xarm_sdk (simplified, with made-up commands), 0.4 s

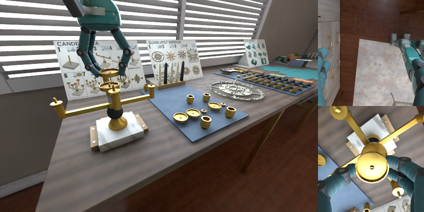R 513 -118 205, 0 1 -100, 60 80 0, 43, tips 0 -30 145, 12 30 146, -12 30 146. L 221 468 396, 0 0 -100, 0 -100 0, 126, tips 0 75 145, 12 -74 147, -12 -74 147. Base. Head -34 30. Camera 182 -50 276, 72 -48 -50, -56 -83 0
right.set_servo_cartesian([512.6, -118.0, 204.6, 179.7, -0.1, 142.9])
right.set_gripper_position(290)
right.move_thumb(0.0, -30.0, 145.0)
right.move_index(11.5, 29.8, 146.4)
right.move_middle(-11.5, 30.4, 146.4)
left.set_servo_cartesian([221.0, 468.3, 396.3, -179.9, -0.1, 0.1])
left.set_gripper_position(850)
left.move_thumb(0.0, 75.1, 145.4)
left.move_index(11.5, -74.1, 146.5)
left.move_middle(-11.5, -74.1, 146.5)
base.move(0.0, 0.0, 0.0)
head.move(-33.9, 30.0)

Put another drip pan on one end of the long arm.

right.set_servo_cartesian([540.7, -22.8, 208.1, 179.6, 0.2, 150.3])
right.set_gripper_position(192)
right.move_thumb(0.0, -9.0, 137.9)
right.move_index(11.5, 12.7, 141.9)
right.move_middle(-11.5, 12.9, 141.9)
left.set_servo_cartesian([220.8, 468.2, 396.3, -180.0, -0.1, 0.1])
base.move(-0.1, -0.2, 0.0)
